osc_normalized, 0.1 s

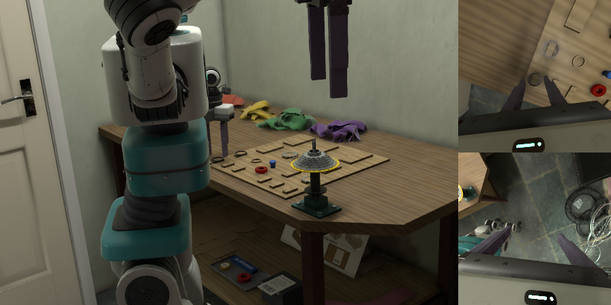R 333 -426 460, 0 0 -100, 0 -100 0, 128. L 164 525 42, -1 0 -100, 88 -47 -1, 50. Base. Camera 136 -1299 650, 4 95 -32, 99 -6 -8

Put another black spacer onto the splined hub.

[0.000, 0.000, 0.000, 0.000, 0.000, 0.000, -1.00, 0.001, 0.000, -0.032, 0.000, 0.000, 0.000, 0.22, 0.000, 0.000, 0.000]
